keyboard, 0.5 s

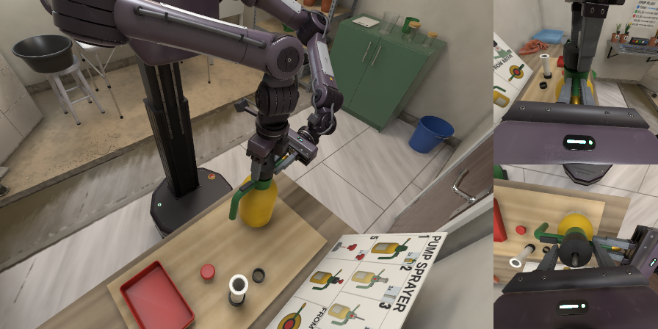R 76 478 407, 0 100 0, 58 0 82, 66. L 113 517 438, -71 25 -66, -68 0 74, 16. Base. Camera 729, 5 76 65, 100 -7 0

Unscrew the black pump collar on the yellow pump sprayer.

R> q2 x22 L> x15
